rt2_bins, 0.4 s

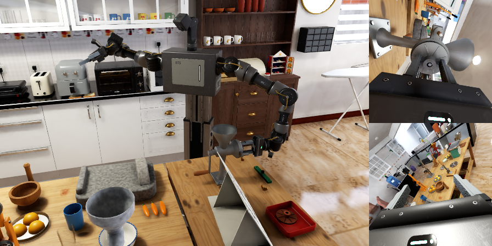R 407 -541 613, 95 -24 -21, -31 -86 -41, 110. L 389 399 181, 57 -82 0, 0 0 100, 46. Base. Camera 1742 551 926, -86 -31 -41, -33 94 -1

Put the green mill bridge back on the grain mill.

0 128 128 128 128 128 128 0 112 153 126 137 130 131 149 128 128 128
